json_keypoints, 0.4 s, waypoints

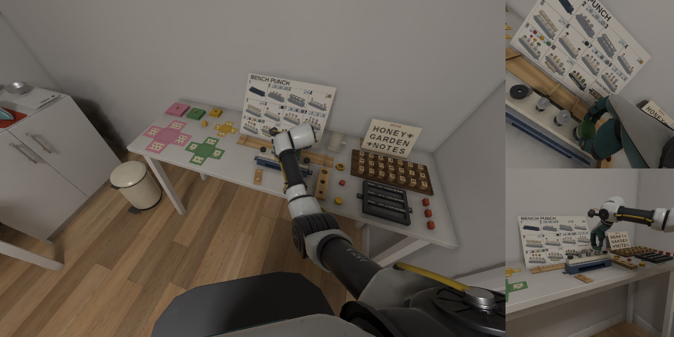R 624 -300 906, 3 -4 -100, 87 -49 5, 28, tips 15 24 124, 23 66 125, 6 67 125, -10 43 56, -22 42 51. Base. Camera 68 -15 1517, 63 -11 -77, -17 -99 0
{"arm": {"points": [620.0, -294.4, 1026.2, 602.8, -287.9, 905.2, 644.5, -311.6, 907.5], "thumb": [14.6, 23.7, 124.0], "index": [23.4, 66.2, 125.2], "middle": [5.8, 67.2, 124.8], "ring": [-9.9, 42.8, 55.9], "little": [-21.7, 41.5, 51.3]}, "base": [0.0, 0.0, 0.000]}

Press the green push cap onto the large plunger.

{"arm": {"points": [621.8, -295.1, 1032.9, 609.7, -291.8, 912.4, 638.7, -308.3, 913.7], "thumb": [20.2, 64.1, 106.7], "index": [20.5, 44.2, 117.1], "middle": [5.8, 48.3, 116.7], "ring": [-10.0, 42.9, 55.4], "little": [-21.3, 41.5, 51.3]}, "base": [0.0, -0.1, 0.000]}
